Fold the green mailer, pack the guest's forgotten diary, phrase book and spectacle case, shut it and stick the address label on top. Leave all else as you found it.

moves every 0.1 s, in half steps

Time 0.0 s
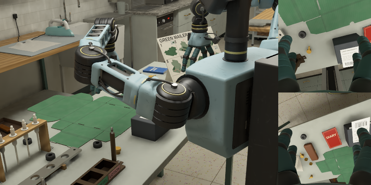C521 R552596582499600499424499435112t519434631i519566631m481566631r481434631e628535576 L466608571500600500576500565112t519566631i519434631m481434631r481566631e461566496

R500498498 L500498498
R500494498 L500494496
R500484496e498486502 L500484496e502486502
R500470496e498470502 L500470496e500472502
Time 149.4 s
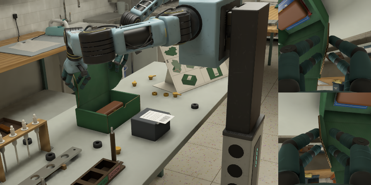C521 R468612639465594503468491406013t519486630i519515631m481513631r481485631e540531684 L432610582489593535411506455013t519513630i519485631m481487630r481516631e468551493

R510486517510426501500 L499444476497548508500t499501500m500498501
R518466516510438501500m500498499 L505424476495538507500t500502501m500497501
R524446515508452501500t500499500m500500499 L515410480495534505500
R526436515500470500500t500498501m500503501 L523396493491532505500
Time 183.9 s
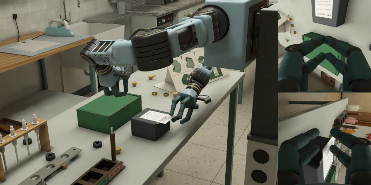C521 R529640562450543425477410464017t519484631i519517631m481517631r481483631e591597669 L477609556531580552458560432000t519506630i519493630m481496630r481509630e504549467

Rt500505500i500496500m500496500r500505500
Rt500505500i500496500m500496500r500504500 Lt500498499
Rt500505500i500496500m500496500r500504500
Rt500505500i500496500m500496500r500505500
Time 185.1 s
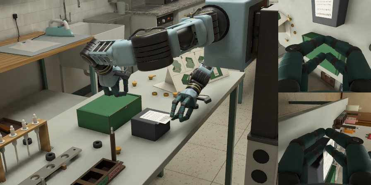C521 R529640562450543425477409465000t519495631i519508631m481509631r481494631e591597669 L477609556531580552458560432000t519506630i519493630m481496630r481509630e504549467

Rt500505498m500494498r500506498
R502498500r500505498 L500496504500504502500t500499499
R500488498i500495498 L486488518497524512500
R497476496 L467478536493548523500
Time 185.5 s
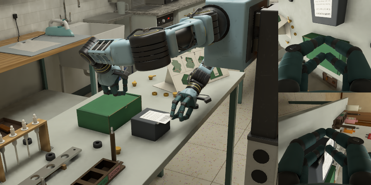C521 R529639562450543425477410464000t519496631i519508631m481508631r481495631e591597669 L475608557532581548451558435000t519506630i519493630m481496630r481509630e503549468

R495466493 L455472551492566531500
R493460493 L451470556492572535500
R493458491i500495498r500505498 L453474557491572537500
R489456489500500500500t500503498i500496498 L453482555491572537500
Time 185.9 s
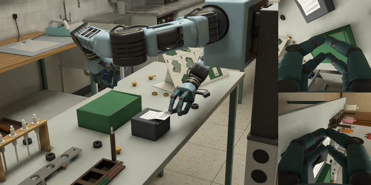C521 R528633561450543425476410464000t519496631i519508631m481508631r481495631e588595670 L466604566532590530418542461000t519506630i519493630m481496630r481509630e489550481

R486456484502500498500 L453494555491572537500
R482454484 L453506555492572535500e450494593
R478450485504500499500 L453514555491572537500e459492590
R475448487504500497500r500504498 L453518555491572537500t500498500
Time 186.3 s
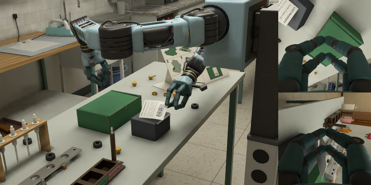C521 R524625558450545426475411463000t519496631i519508631m481508631r481495631e582592670 L457605575522597513402522500000t519506630i519493630m481496630r481509630e480549497

R473444489506500497500e436460496 L455520555491572537500
R471442492506500497500t500502499 L455522553491572537500
R463440509506500497500 L460520547494566533500t500498499
R454444531504500497500 L467518538494556530500
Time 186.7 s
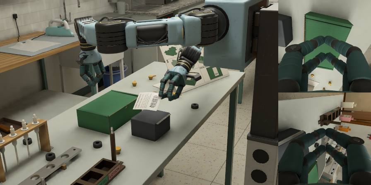C521 R518615558452549428473413459000t519495631i519508631m481508631r481495631e571585669 L449609584505600503408504540000t519506630i519493630m481496630r481509630e477549511

R444450560504498497500 L478512528495538522500
R436456579 L488506517498524514500
R430464594502498500500i500497498
R428474596500496500500e488360533 L500500502
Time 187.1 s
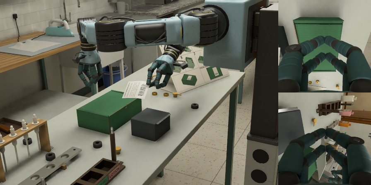C521 R507608572453551428472414457000t519495631i519508631m481508631r481495631e568568677 L446610587498600501415497552000t519506630i519493630m481496630r481509630e476549515

R427490598e474334511 Le500502500
R425502598500498498500e455302470
R421512601e442308430
R418514607504500500500e448354419
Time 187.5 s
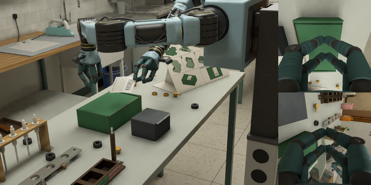C521 R493610589455551427472414457000t519496631i519509630m481508631r481495631e561538675 L446610587498600501415497552000t519506630i519493630m481496630r481509630e476549515

R420514607e462422437
R431518600504498500500e474480465
R455514569504498499500e484508486
R481510536e493508495
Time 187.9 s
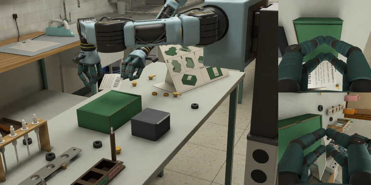C521 R482612604456553427473415455000t519496631i519509630m481508631r481495631e556529666 L446610587498600502415497552000t519506630i519493630m481496630r481509630e476549515

hold
hold
hold
hold
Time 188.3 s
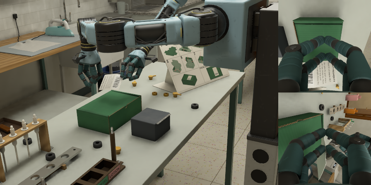C521 R481612605456553428473415454000t519496631i519509630m481508631r481495631e556529667 L446610586498600502415497552000t519506630i519493630m481496630r481509630e476549514

hold
hold
hold
hold
R500524502e493532505
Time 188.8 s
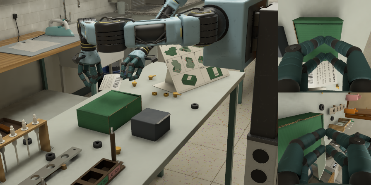C521 R481613605456553428473415454000t519496631i519509630m481508631r481495631e556529667 L446610587498600502415497552000t519506630i519493630m481496630r481509630e476549515

R496550503e493558511
R495564505e492572513 L504500502
R499562506e498570514 L505506509
R505552505e504560515 L515522526
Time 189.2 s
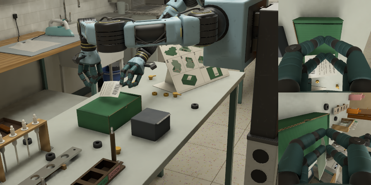C521 R480622605456553428473415454000t519496631i519509630m481508631r481495631e555539669 L446610587498600502415497552000t519506630i519493630m481496630r481509630e476549515

R510546503500500500500t500502499e506554513 L527540546
R510540503e505548511 L536558567
R510538503e502540502 L540568582
R508530503 L547572589
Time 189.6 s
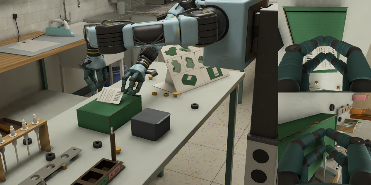C521 R481629606456553428473415455000t519496631i519509630m481508631r481495631e556548671 L451619597498600501415498552000t519506630i519493630m481496630r481509630e476553524

R508524501m500496498 L550568587e512530584
R506514499r500504498 L544560570r500497499
L534554551
L521546527
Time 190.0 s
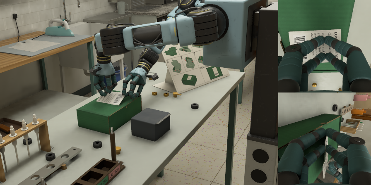C521 R482633606456553427473415455000t519496631i519509630m481508631r481495631e556550670 L458631610498600501415498552000t519506630i519493630m481496630r481509630e478558537

L509538511
L502528500
L502520498
L502512498
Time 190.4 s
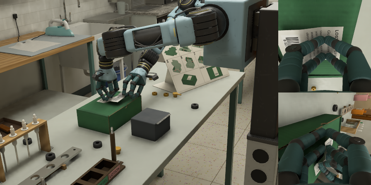C521 R482633606456553428473415455000t519496631i519509630m481508631r481495631e556550670 L459636612498600501415497552000t519506630i519494630m481496630r481509630e479561539

hold
Lt500489495i500516492m500516491r500484492
Lt500480488i500528481m500528480r500471481
Lt500476485i500533476m500533475r500466476
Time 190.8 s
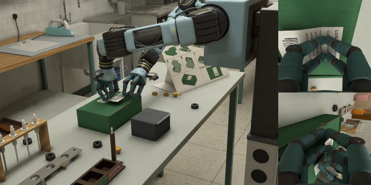C521 R482633606456553428473415455000t519496631i519509630m481508631r481495630e556550670 L459636612497600502415497552000t519505629i519495629m481497629r481507629e479561539

Lt500476485i500533475m500533474r500466476
Lm500533475
R500498498 Li500533475
hold
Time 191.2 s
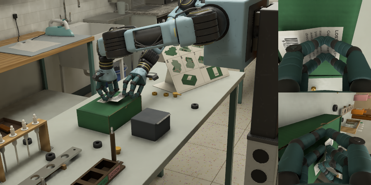C521 R482633606456553428473415455000t519496631i519509630m481508631r481495630e556550670 L459637612497600502415497552000t519504629i519495629m481498629r481507629e479561539

Lt500476486i500534475
Lr500466476
hold
hold
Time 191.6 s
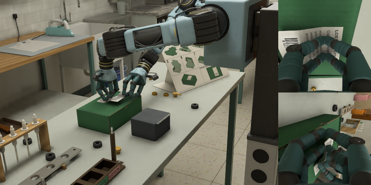C521 R482633606456553428473415455000t519496631i519509630m481508631r481495630e556550670 L459636612497600502415497552000t519504629i519495629m481497629r481507629e479561539

Rt500500499i500498499m500497498r500503499
Rt500494500i500503500m500502499r500497500 Lt500476485
Rt500488500i500509500m500507500r500490500
Rt500487501i500510501m500509501r500488501
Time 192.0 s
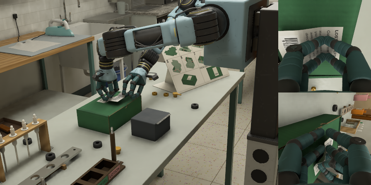C521 R482633606456553428473415455004t519491630i519511630m481510630r481493630e556550670 L459636612497600502415497552000t519504630i519495629m481497629r481507629e479561539

Rr500488501
Rr500491500
Rt500499500i500501500m500502500r500494500
hold
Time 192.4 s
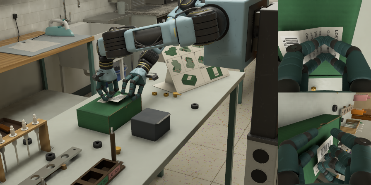C521 R482633605456553427473415455021t519481631i519518631m481517631r481481631e556550670 L459636612497600502415497552000t519504630i519495629m481498629r481507630e479561539

R502498500t500501500
R502496500
R502494500t500501500i500499500r500499500
R502494502r500501500
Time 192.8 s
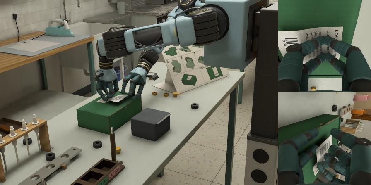C521 R482632605456553427473415455020t519482631i519518631m481517631r481480631e556550670 L459636612497600502415497552000t519504630i519495629m481498629r481507630e479561539

hold
hold
R500498500r500501500
Rr500501500
